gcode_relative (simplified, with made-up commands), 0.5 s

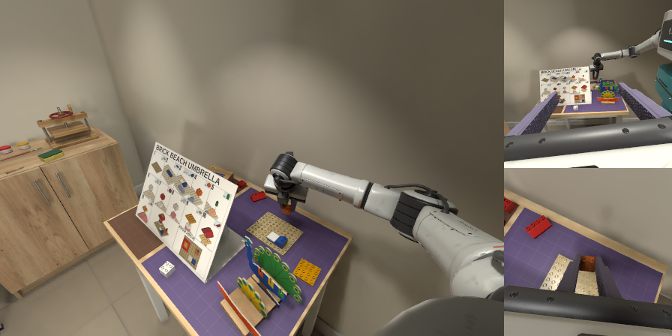R 546 -521 78, 24 -39 -89, -87 -50 -1, 30. L 378 272 377, 28 -95 -16, -96 -29 4, 128. Base. Head -37 32. Camera 141 -54 619, 68 -51 -53, -60 -80 0

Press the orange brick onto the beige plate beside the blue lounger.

T1 G91 G1 X-48.6 Y25.4 Z-19.0 A-0.1 B0.0 C-16.4 S0.0
